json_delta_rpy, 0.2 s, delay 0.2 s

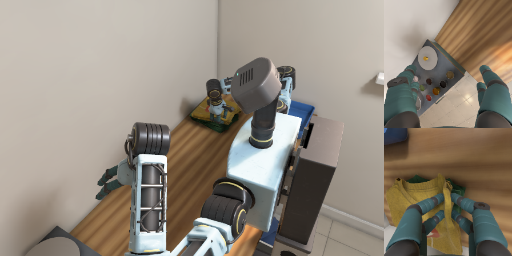R 363 -456 69, -4 -28 -96, 12 95 -28, 6, tips 18 -12 131, 19 10 130, -19 11 131, -19 -12 130. L 298 311 401, 42 3 -91, -75 -56 -37, 112, tips 19 66 131, 19 -66 131, -19 -66 131, -19 67 131. Base. Camera -82 653 987, 37 -68 -63, -89 -45 -4

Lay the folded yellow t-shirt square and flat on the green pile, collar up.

{"right": {"position": {"x": 0.0, "y": 0.5, "z": 0.3}, "rotation": {"roll": 0.1, "pitch": -0.2, "yaw": -0.3}, "grip": 0.00}}
